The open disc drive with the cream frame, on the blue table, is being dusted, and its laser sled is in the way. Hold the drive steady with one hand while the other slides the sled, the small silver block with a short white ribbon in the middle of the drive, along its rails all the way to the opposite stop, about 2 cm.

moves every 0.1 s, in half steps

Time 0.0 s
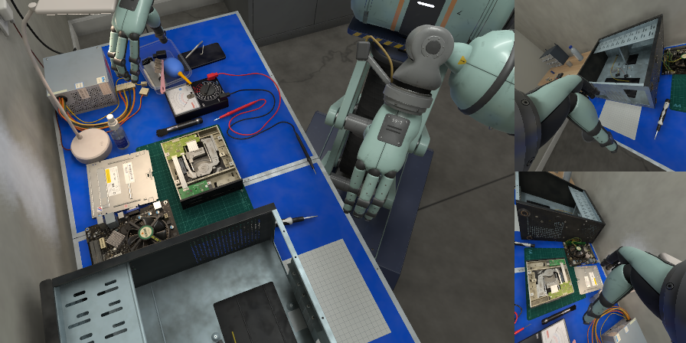C559 R447645405501600500458500409096t515488623i521606624m504606625r487607622e475592511 L544642333500600499540501592096t515512623i521394624m504394625r487393622e633609335

R502500505 L501498503
Rt507504501i500503499m500501500
Rt537527501i501509496m500509499r500504499
R500498504t558557487i503525486m500522495r499513495
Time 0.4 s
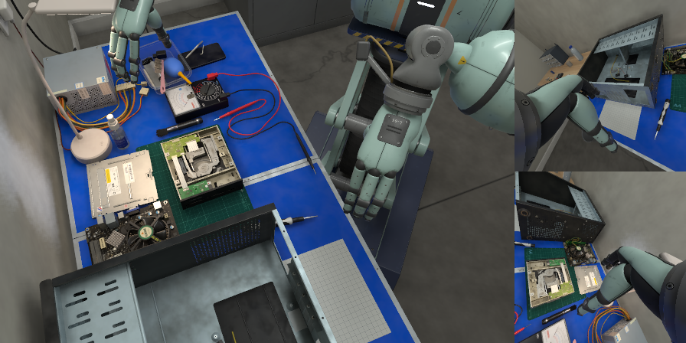C559 R447645405501600500459500409094t540502625i522611622m504612625r487609621e475592511 L544642333500600499540501592096t515512623i521394624m504394625r487393622e633609335

Rt550581467i505530479m500538483r497528485
Rt509587453i504527478m500535479r496531480
Rt485561464i503516485r496521484
Rt480531482i501505494
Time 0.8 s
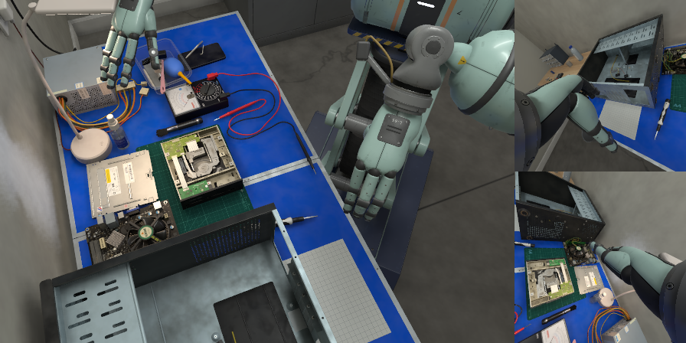C559 R447645405501600500459500409034t566597578i526641601m504651604r483642601e475592511 L544642333500600499540501592096t515512623i521394624m504394625r487393622e633609335

Rt488509496i499500500m501500500
Rt495494506i493474520m500478515r500489509
Rt492479512i491441528m500424517r502450521
Rt482466511i493420520m501400482r506410500
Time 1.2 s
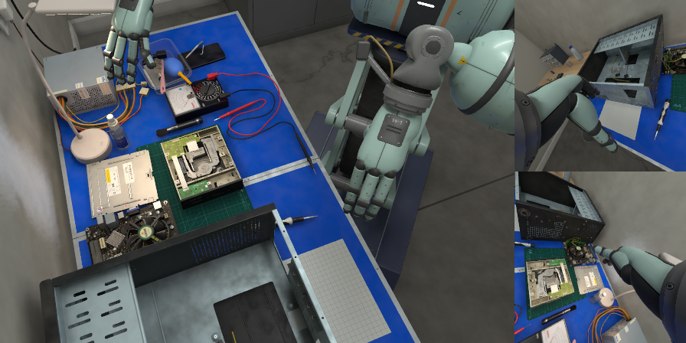C559 R447645405501600500459500409000t558587587i518600626m504598625r484609619e475592511 L544642333500600499540501592096t515512623i521394624m504394625r487393622e633609335

Rt468459500i497438506m502423454r507415460
Rt465457495m502468456r505452447
Rt469458495i500488498
Rt472459492i500493498
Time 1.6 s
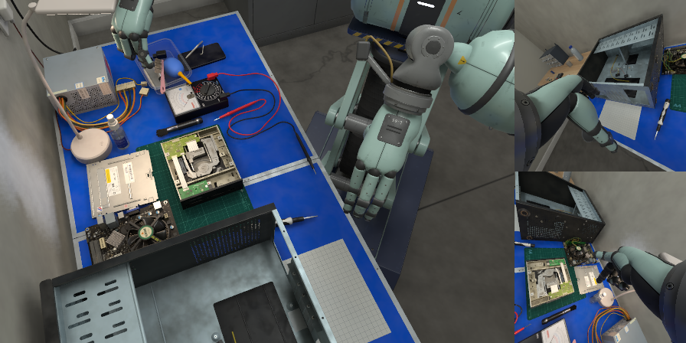C559 R447645405501600500459500409000t552587591i515561628m506543576r490540568e475592511 L544642333500600499540501592096t515512623i521394624m504394625r487393622e633609335

Rt473458490i499494498m500500498r500500497
Rt475460491 Lt500501499i500498499
Rt474458490i498496498r500500499 Lt500508497i500491496m500495498r500498499
Rt487457484i497497499 Lt499515492i500485492m500486492r500491495
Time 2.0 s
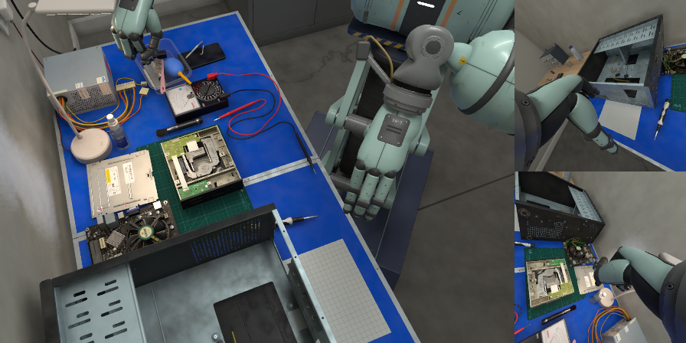C559 R447645405501600500459500409000t533564583i517551625m506543574r490540566e475592511 L544642333500600499540501592096t515516621i521391623m504391624r487392621e633609335

Rt491469495i498497499 Lt500520488i500479487m500484489r500485490
Rt495490500i497499499 Lt500517487i500482485m500485488r500483488
Rt497495499 Lt499509491
Rt499498498 Lt500503495i500499495m500492493r500492494
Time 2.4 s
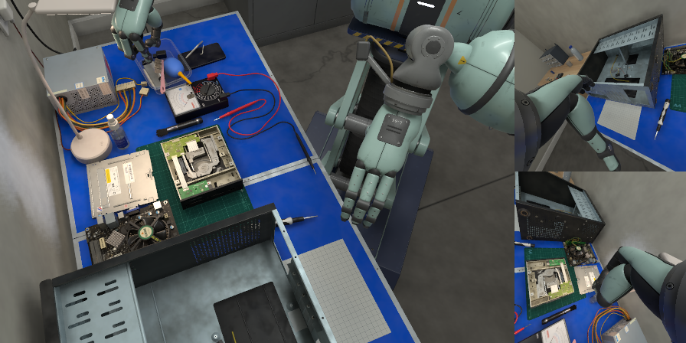C559 R447645405501600500459500409000t527545581i517548624m506543574r490540566e475592511 L544642333500600499540501592096t514536608i521372609m504374611r487374609e633609335

Rt499498498i497501500 Lt500501498i500497497r500494495
Lm500497498
R505504502 L493500510500502500500r500498498
R512512499497498501500t499500499i498501500 L477504523502506501500
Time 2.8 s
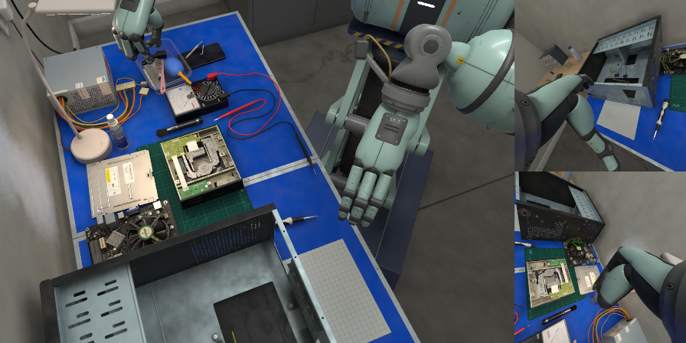C559 R448646405501600500459500409000t526543580i517548625m506543574r490540566e475592511 L543642334500600499541501591096t515536607i521370607m504370608r487369605e633609335

R517524492495498502500t498500499i498500500 L454510539503512503500
R521534487494498504500i499500500 L430514554503520503500
R525542487494496504500t498500500 L416518561505522504500
R526542485492496503500t498500500 L415522559504522506500e429524517
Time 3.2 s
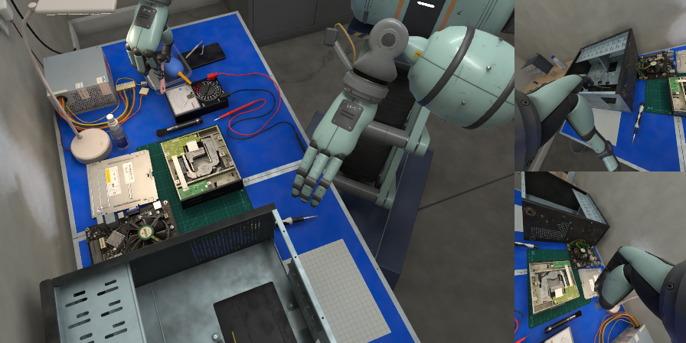C559 R452654401498600495461495408000t524544580i517548625m506543574r490540566e474593510 L526646346498600503554499584096t515536607i521370607m504370608r487369605e620611337

R526544485492496503500 L416526557504522506500e435524519
R527544488492496503500t498500500 L415530554506522507500e433528523
R525546489492496503500 L414536547505522504500e437536525
R523546488492496503500i500499500 L413540544504522506500e438534527
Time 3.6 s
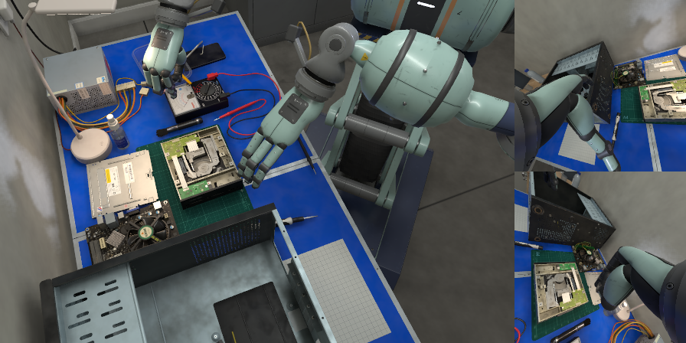C559 R458664397497599489464489408000t521544580i517548625m506543574r490540566e471596508 L507653357496600507568498573096t515536606i521370607m504370608r487369605e605616342

R523546488492498503500 L414548541506522507500e446520529
R523546488494498504500 L419554534506522507500e448526529
R523548488492496503500i500501500 L423562531504522506500e449544532
R517548490492496503500 L427570527504522506500
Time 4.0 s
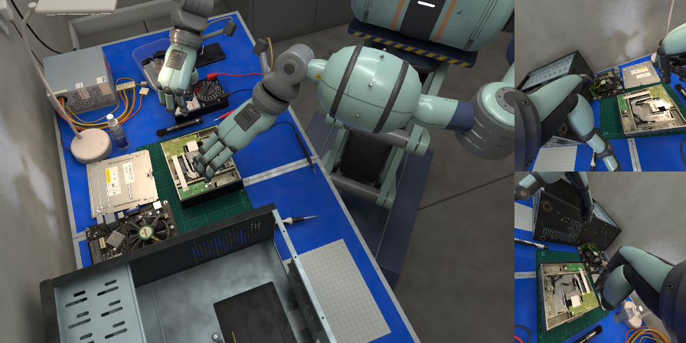C559 R463675393495599484466483408000t521544580i517547624m506543574r490540566e467604505 L488666364494599511580498560096t515536606i521370607m504370608r487369605e593620350

R519550491492496503500 L435580524504522506500
R519546491491496505500i500499500 L443582521506522507500
R516548494493498506500i500498499 L453590517506522507500
R513550495494498504500i500499500 L461596513504522506500
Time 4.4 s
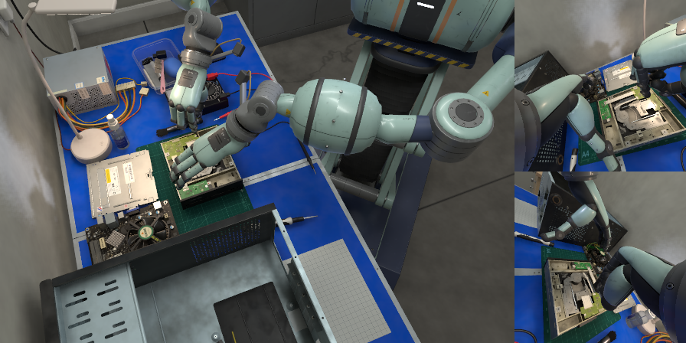C559 R466686391493597478468477408000t521544580i517546624m506543574r490540566e463613503 L476686368493598517589499545096t515536606i521370607m504370608r487369605e585634357

R511544496494496504500i500501500 L474582510502518505500
R507530499495498502500i500501500 L486558507503512503500
R505514502 L498532505501506503500
R502504505
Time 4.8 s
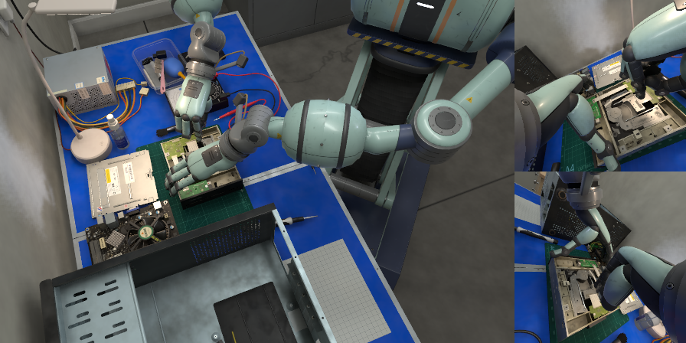C559 R467692389492597475470474408000t521543580i518545623m506543574r490540566e462618501 L472697370492598519593500538096t515536606i521370607m504370608r487369605e582644362

Rt500501500i500502501
hold
hold
Ri499502501
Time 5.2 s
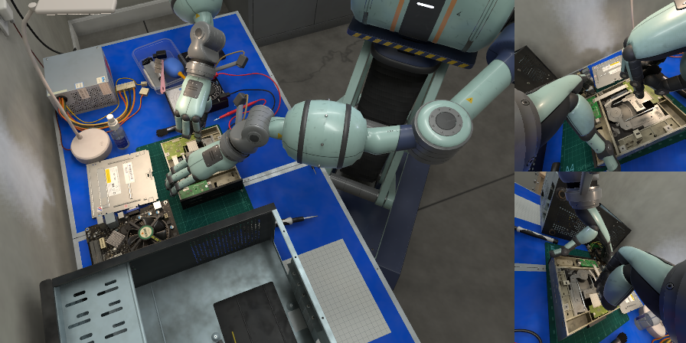C559 R467692390492597476470474408000t521544580i518547624m506543574r490540566e462618501 L472697370492598519593500538096t515536606i521370607m504370608r487369605e582644361

hold
R501498507 L505496504
Ri500501500
hold
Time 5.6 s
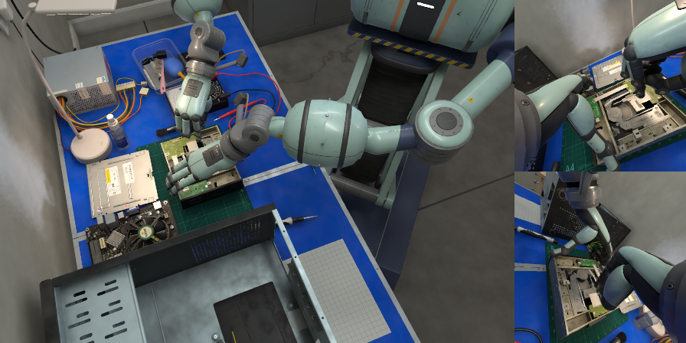C559 R467692390492597476470474408000t521544580i517546624m506543574r490540566e462618501 L473697370492598519592500538096t515536606i521370607m504370608r487369605e582644361

hold
R496506500 L502506505
R493512495i500502501 L500514509
R493526495 L500526509
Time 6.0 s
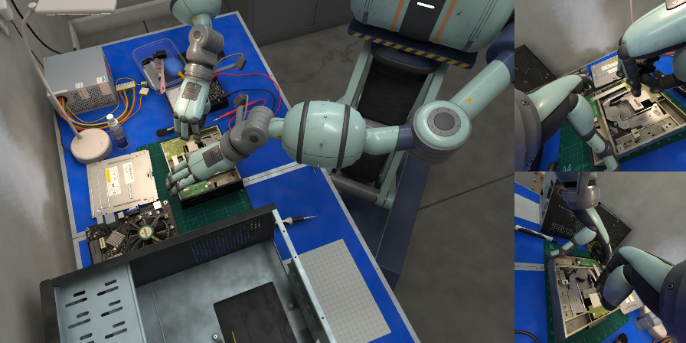C559 R466693389492597475470474408000t521544580i518546624m506543574r490540566e461619500 L472699370492598519593500538096t515536606i521370607m504370608r487369605e582645362

R495536498 L502534505
R497532501 L503528503
R501522503 L503518503
R500516504 L504506502
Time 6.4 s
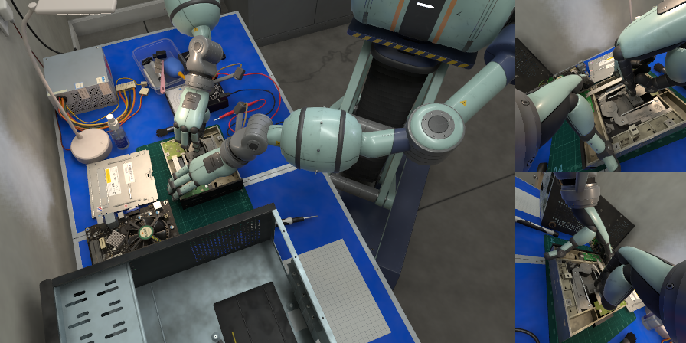C559 R466700388492597476470474408000t521544580i518548625m506543574r490540566e460624498 L472705371492598519593500538096t515536606i521370607m504370608r487369605e581648364

R502514505
hold
hold
Ri499500500
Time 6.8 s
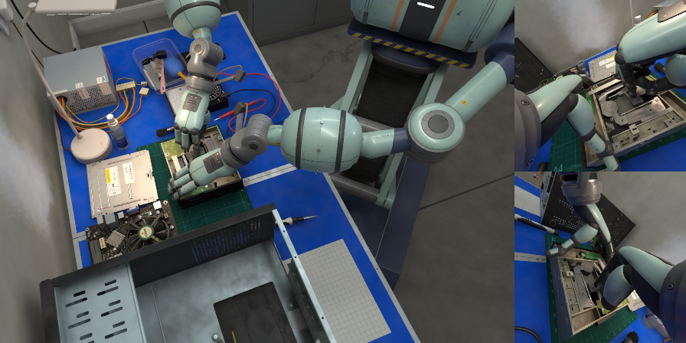C559 R466701388492597475470474408000t521544580i518548625m506543574r490540566e460625498 L472705370492598519592500538096t515536606i521370607m504370608r487369605e581648364

L503500503
L503502503
hold
hold
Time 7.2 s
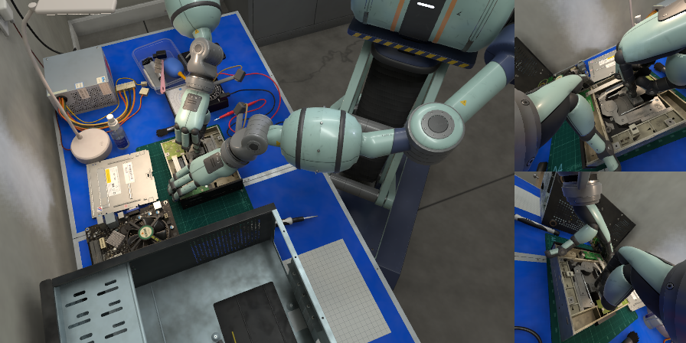C559 R466701388492597475470474408000t521544580i517548625m506543574r490540566e460625498 L472705371493598519592500538096t515537606i521370607m504370608r487369605e581648364

R500504504 L503504503i500504503m500502502r500502502
R500506504 L503506503i500507506m500505505r500506505
R501508503 Li500510508m500508507r500509507
R501510503 Li500501500m500510508r500510508
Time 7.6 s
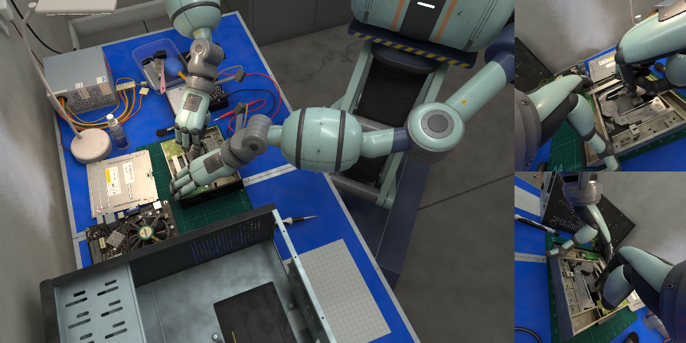C559 R466701388492597475470474408000t521544580i517548624m506543574r490540566e460625498 L472705370492598519592500538096t516537606i521374611m504374613r487374609e581649364

R502510501 Lt499498502i500504502m500501500r500501500
R503510497 Lt499494505i500505503r500502501
R504510491i500501500
R505510489 Lt499495503r500501500
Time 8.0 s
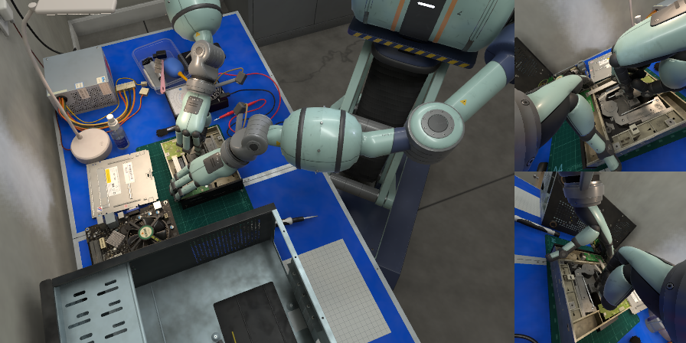C559 R467701386492597475470474408000t521544580i517547624m506543574r490540566e459627497 L472705370493598519593500538096t516535608i521373611m504373612r487373609e581649364

R507510488 Li500506503m500502500r501502501
R507508490i500501500
R506508492 Lr500501500
R505508493
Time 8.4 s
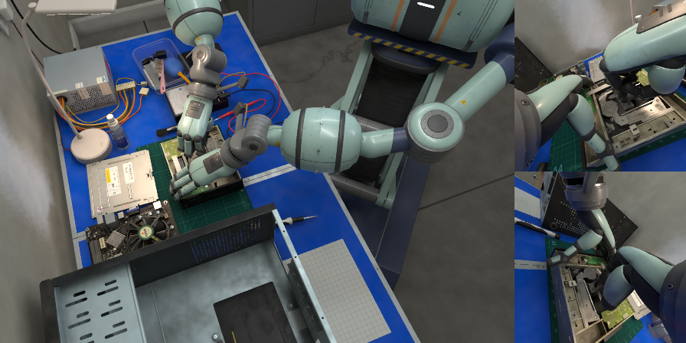C559 R468701383492597475470474408000t521544580i518546624m506543574r490540566e459630495 L472705370493598519592500538096t516536606i521374611m504374612r487373608e581649364

R503510497500500500500
R503510499
Lr501500500
hold
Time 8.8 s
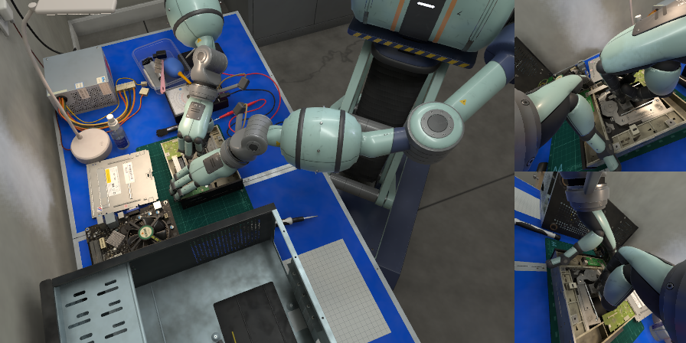C559 R468701382492596475470473408000t521544580i518545623m506543574r490540566e459632494 L472705370493598519592500538096t516536606i521374610m504374612r488373608e581649364

Ri499503501
hold
R503506503i499504501 L503504503t499496503i500504502m500501500r499500500
R503496503i499505501 L503494503t500499501i500501501r499500500
